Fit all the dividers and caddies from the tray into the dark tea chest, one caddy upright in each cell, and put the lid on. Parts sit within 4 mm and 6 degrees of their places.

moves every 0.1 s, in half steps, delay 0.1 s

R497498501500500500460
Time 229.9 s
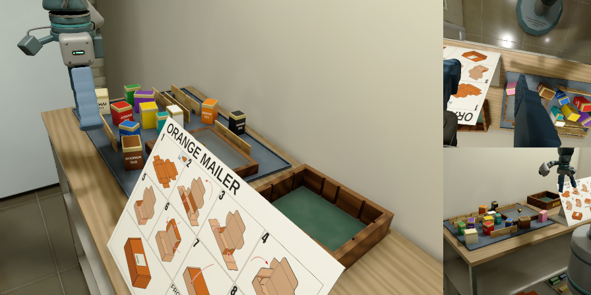C531 R442577404501600500458500591090e367457388

R497500512500500500460
R498506527500498500460
R498514553500494500460
R497520576500486500470
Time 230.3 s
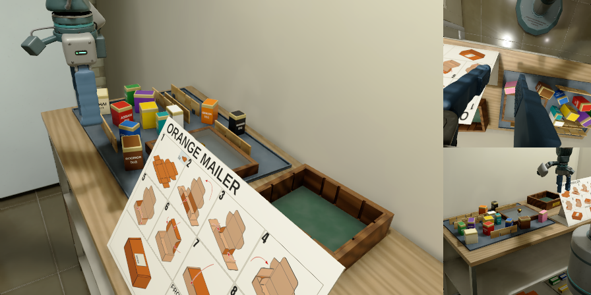C531 R442578408500600500457500590043e367458390

R497526594500474500500
R497528602501460498500
R496530606501450498500
R496528606503444499500
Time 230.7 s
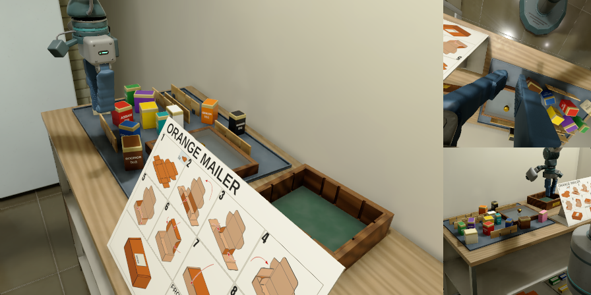C531 R443584427501600500439501579019e371461398

R496530606502442501500
R498530605502442501500
R498530607500442500500
R498530607502442501500
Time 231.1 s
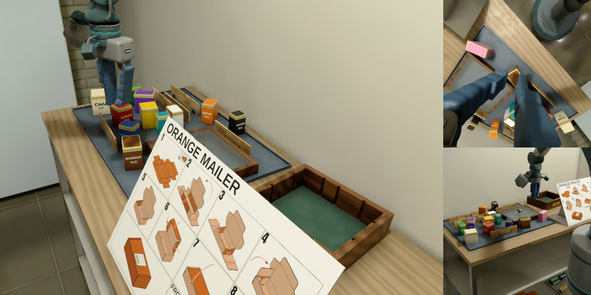C531 R443590449500600500412500548019e376468410

R496530606502442501500
R497530602502444501500
R499530603503444499500
R498530605503442499500
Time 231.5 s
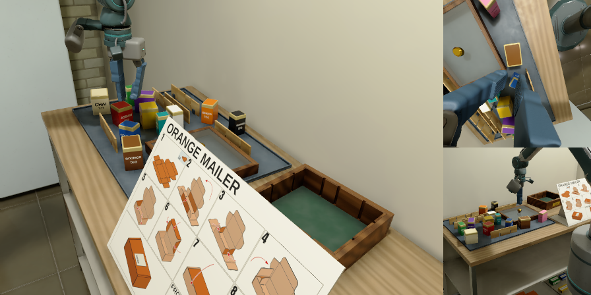C531 R443597472500600500400500508019e380478423

R497530604502442501500
R497530604500442500500
R499530603503448499500
R499530603503454499500
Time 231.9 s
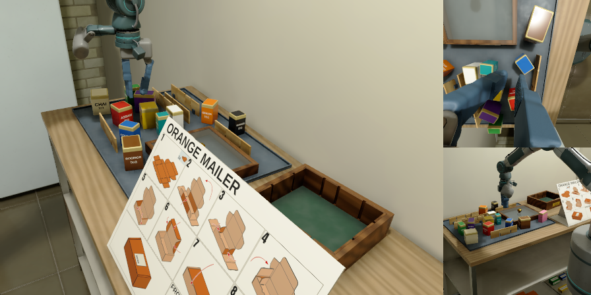C531 R443604494500600499406499467019e382491436

R499530599502464501500
R498530596500476500500
R499530584503488499500
R500530565
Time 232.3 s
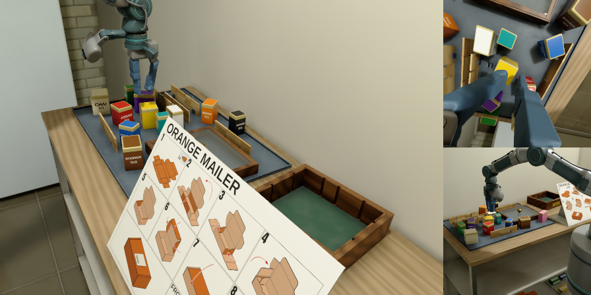C531 R443611517499600499416499445019e384515451

R499528540
R500526522
R499516508
R497506501
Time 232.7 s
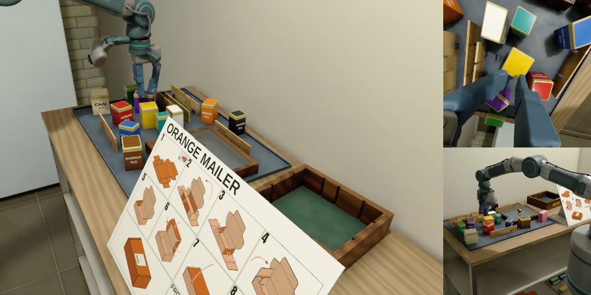C531 R444617524500600500416500445019e384526454

hold
hold
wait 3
R498492495
R499492493
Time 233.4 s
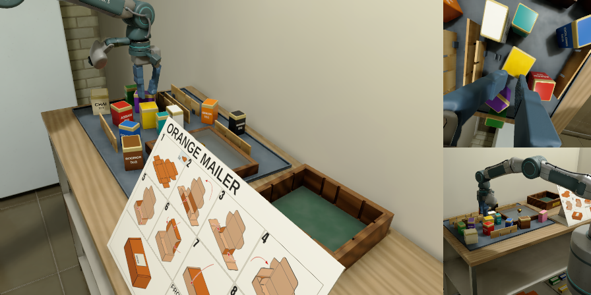C531 R444617524500600500416500445019e384525455

hold
hold
hold
B502500500
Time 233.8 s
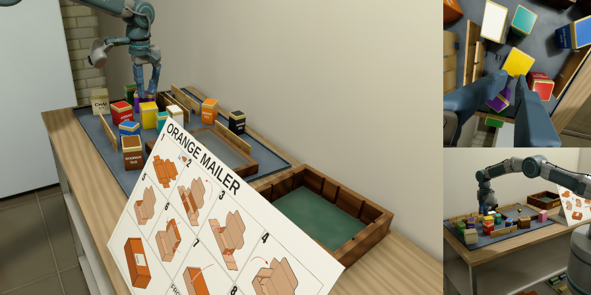C531 R444617523500600500416500445019e384525454

B510502500
B522504500
B536505500
B546507500
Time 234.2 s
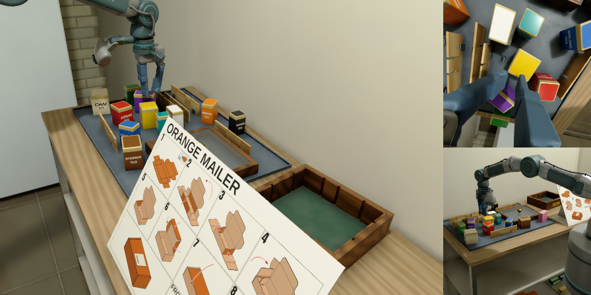C531 R448616527500600501416500445019e387525457

B553508500
B556509500
B556508500
B551508500
